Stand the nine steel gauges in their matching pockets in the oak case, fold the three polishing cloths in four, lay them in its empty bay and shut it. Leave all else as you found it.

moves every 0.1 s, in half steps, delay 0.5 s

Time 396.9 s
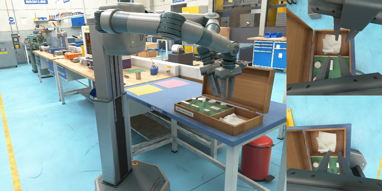C517 R600598546504599511406507467030e526499502 L597598568524595480429504429030e608502656

R422502540495540505500 L460504581504458515500
R423502538495538505503e497492497 L462504581504458515503
R423504538495538505500e497496497 L462504581504458515500
R423504538495538504504e500498500 L462504581504458515504
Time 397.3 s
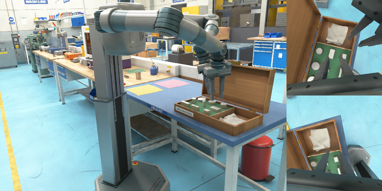C517 R587599552504600508401505490038e523496499 L591599582520597488449500414038e609503663

R421504538497540503500e500500500 L460504581504458515500
R421502538497540503503e501504502 L460502580504460515503e502510560
R425502537497538505500 L460502575504462514500e501508558
R430500534497534505500 L465502570503464512500
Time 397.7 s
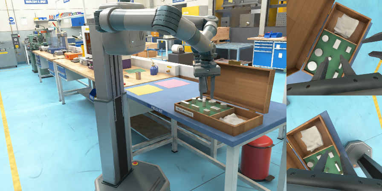C517 R575600558503600505401502511045e522494498 L585600594514599494470498405045e610506671

R440502529497528505500 L468502558503468512500
R449502524497524503503 L474502551503474510503
R462502519497518503500 L479500537502480508500
R473500514499514502500 L485500527502486506500
